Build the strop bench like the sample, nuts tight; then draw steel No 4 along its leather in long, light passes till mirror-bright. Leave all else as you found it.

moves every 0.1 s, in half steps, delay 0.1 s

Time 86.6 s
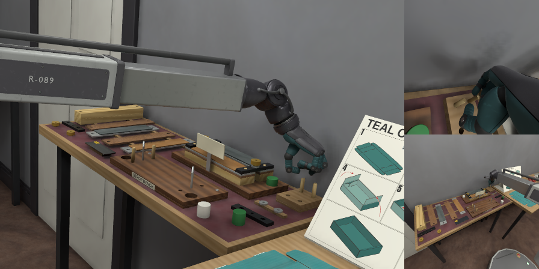C516 R568612568500600499599500488006t518530604i518565605m506536586r491532578l482533570e518559556

hold
R499502498
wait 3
R503508505502500500500
R506516510
R504524507
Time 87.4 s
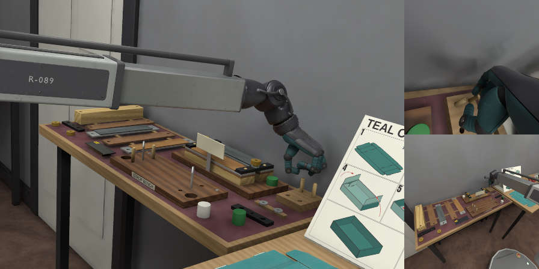C516 R568614569500600500599500488006t518530604i518565605m506536586r491532578l482533570e519561557

R501528502
R500524500
R500518498
hold
hold
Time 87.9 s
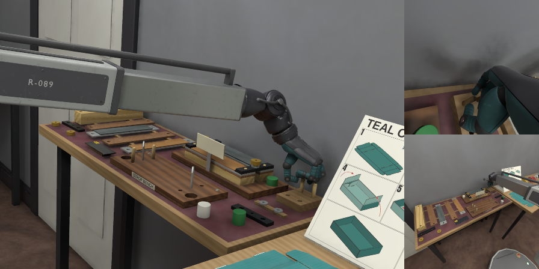C516 R568620569500600500599500488006t518530604i518565605m506536586r491532578l482533570e519566557

Rt500502500i500498500
Rt499505500i500495499
Rt500505500
Ri501495499
Rt500502500i501496499
Ri501496499
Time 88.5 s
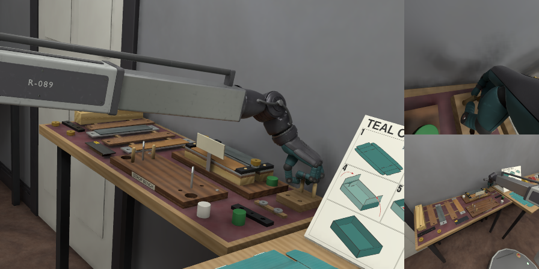C516 R568620569500600500599500488000t518535604i519560604m506536586r491532578l482533570e519566557

Rt500502500i501496499
Rt500500499i500499499
Rt500503497i500497498m500499498r500499497l501499498
Rt501506496i501494496m500498496r500499496l501499496
Rt501506497m500498496r500499496
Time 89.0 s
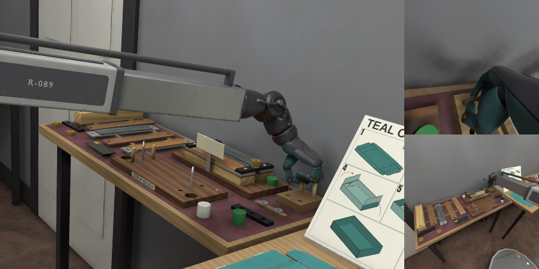C516 R568620569500600500599500488000t517536603i519557603m506536586r492531577l482532569e519566557

Rt501507497i502492496m500498496r500499496l502499496
Ri501492496m500498496r500499496l502500496
Rm500499496r500499496l501500496
Rm500499496r500499496l501499496
R502498499m500499496r500499496l500499496
